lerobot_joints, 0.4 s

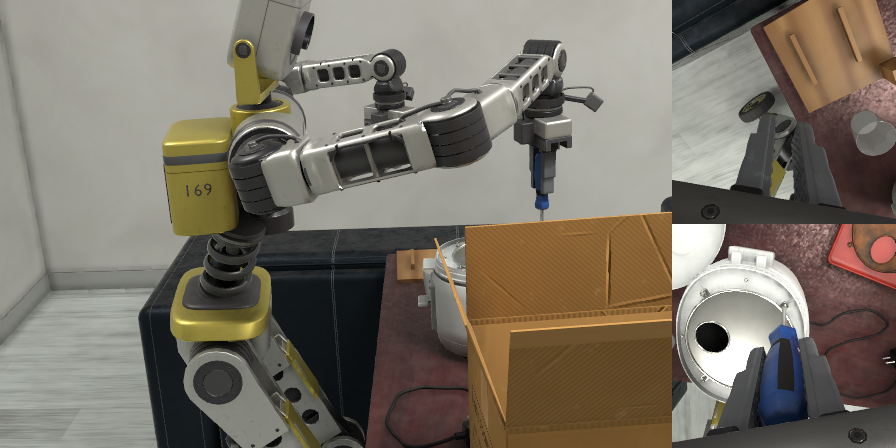R joints 104 22 -89 77 -78 98 -138, 499 -85 322, 1 3 -100, 25 -97 -3, 24. L joints 96 96 -87 127 96 -98 74, 290 391 243, -1 0 -100, 69 -73 0, 15. Torso joints 395. Base. Camera 128 -1618 817, 1 94 -33, 100 -4 -7
{"right_j1.pos": 104.4, "right_j2.pos": 22.1, "right_j3.pos": -88.9, "right_j4.pos": 77.0, "right_j5.pos": -77.6, "right_j6.pos": 97.5, "right_j7.pos": -138.2, "right_grip.pos": 22, "left_j1.pos": 96.4, "left_j2.pos": 96.3, "left_j3.pos": -86.7, "left_j4.pos": 126.9, "left_j5.pos": 95.5, "left_j6.pos": -98.4, "left_j7.pos": 74.5, "left_grip.pos": 13, "t1.pos": 395.4, "forward.pos": 0.0, "left.pos": 0.0, "turn_left.pos": 0.0}

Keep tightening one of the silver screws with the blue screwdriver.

{"right_j1.pos": 104.9, "right_j2.pos": 19.1, "right_j3.pos": -91.1, "right_j4.pos": 75.1, "right_j5.pos": -78.0, "right_j6.pos": 98.4, "right_j7.pos": -121.5, "right_grip.pos": 0, "left_j1.pos": 96.4, "left_j2.pos": 96.0, "left_j3.pos": -86.6, "left_j4.pos": 126.7, "left_j5.pos": 95.6, "left_j6.pos": -98.6, "left_j7.pos": 74.6, "left_grip.pos": 13, "t1.pos": 394.9, "forward.pos": 0.0, "left.pos": 0.0, "turn_left.pos": 0.0}
